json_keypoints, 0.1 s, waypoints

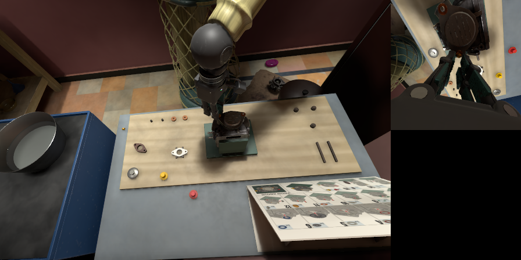R 566 -591 182, 0 0 -100, 14 -99 0, 14. Camera 785 -843 670, -39 29 -87, 74 67 -10
{"arm": {"points": [565.9, -590.7, 302.1, 563.5, -574.0, 182.0, 568.4, -608.0, 182.1]}}

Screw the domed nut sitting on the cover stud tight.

{"arm": {"points": [569.0, -599.6, 302.1, 559.4, -585.6, 182.0, 578.9, -613.9, 182.1]}}
